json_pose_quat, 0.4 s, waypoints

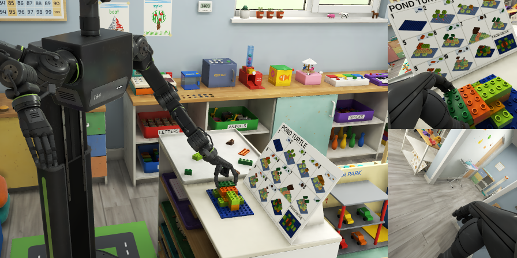R 277 -442 421, -1 0 -100, 92 -39 -1, 81, tips 13 -10 103, 18 89 104, 3 90 105, -11 90 102, -24 88 86. L 479 255 55, 29 -31 -91, -73 -69 0, 58, tips 13 -4 104, 20 -75 105, 5 -75 105, -8 -37 47, -18 -35 43. Base. Camera 1013 -1094 910, -42 82 -40, 88 47 5
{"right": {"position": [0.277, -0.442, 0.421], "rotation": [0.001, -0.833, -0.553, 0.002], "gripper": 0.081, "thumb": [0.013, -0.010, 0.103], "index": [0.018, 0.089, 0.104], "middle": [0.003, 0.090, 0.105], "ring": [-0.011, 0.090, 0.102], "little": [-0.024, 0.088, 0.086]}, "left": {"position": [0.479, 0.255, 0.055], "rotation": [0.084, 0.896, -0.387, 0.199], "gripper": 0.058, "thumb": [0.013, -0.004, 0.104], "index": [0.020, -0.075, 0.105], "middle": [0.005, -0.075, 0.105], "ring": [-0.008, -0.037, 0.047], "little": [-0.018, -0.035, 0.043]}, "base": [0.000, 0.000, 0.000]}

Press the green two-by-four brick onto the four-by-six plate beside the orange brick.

{"left": {"position": [0.478, 0.255, 0.051], "gripper": 0.044, "thumb": [0.014, -0.027, 0.102], "index": [0.020, -0.064, 0.105], "middle": [0.004, -0.062, 0.103], "ring": [-0.008, -0.037, 0.046]}}
